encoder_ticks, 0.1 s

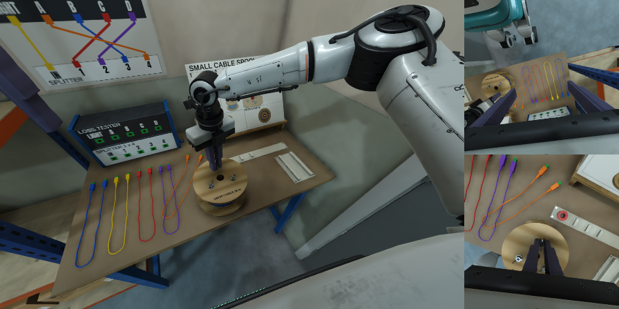R joints 108 16 -116 85 -69 72 39, 489 -62 116, 0 0 -100, 39 -92 0, 13. L joints 153 41 -120 96 -45 102 -133, 379 231 405, 0 0 -100, 0 100 0, 128. Torso joints 368. Base. Camera 147 -22 518, 67 -19 -72, -28 -96 0
3282,2228,731,3020,1258,2868,2497,13,3785,2518,684,3135,1537,3212,533,128,368,0,0,2048

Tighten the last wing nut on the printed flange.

3304,2217,698,3024,1280,2842,2800,0,3784,2517,684,3134,1537,3213,532,128,368,0,0,2048
